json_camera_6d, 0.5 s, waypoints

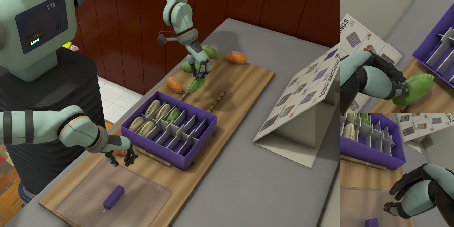R -129 127 909, -1 73 69, 94 -22 25, 15, tips 13 26 105, 18 53 106, 3 53 105. L 87 -124 1122, -1 73 69, -76 -45 47, 1, tips 13 -33 105, 18 -46 106, 3 -48 105. Base. Camera 842, 1 -73 -68
{"right": {"position": [-0.129, 0.127, 0.909], "rotation": [-0.327, -0.650, 0.686, 0.945, -0.217, 0.245], "gripper": 0.015, "thumb": [0.013, 0.026, 0.105], "index": [0.018, 0.053, 0.106], "middle": [0.003, 0.053, 0.105]}, "left": {"position": [0.087, -0.124, 1.122], "rotation": [-0.648, 0.519, -0.557, -0.761, -0.449, 0.467], "gripper": 0.001, "thumb": [0.013, -0.033, 0.105], "index": [0.018, -0.046, 0.106], "middle": [0.003, -0.048, 0.105]}, "base": [0.000, 0.000, 0.000]}

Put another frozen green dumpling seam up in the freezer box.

{"right": {"position": [-0.129, 0.127, 0.908], "rotation": [-0.327, -0.650, 0.685, 0.945, -0.218, 0.245], "gripper": 0.015, "thumb": [0.013, 0.026, 0.104], "index": [0.018, 0.053, 0.106], "middle": [0.003, 0.052, 0.105]}, "left": {"position": [0.040, -0.038, 1.071], "rotation": [-0.537, 0.570, -0.621, -0.843, -0.375, 0.385], "gripper": 0.000, "thumb": [0.013, -0.039, 0.104], "index": [0.018, -0.042, 0.104], "middle": [0.004, -0.047, 0.105]}, "base": [0.000, 0.000, 0.000]}
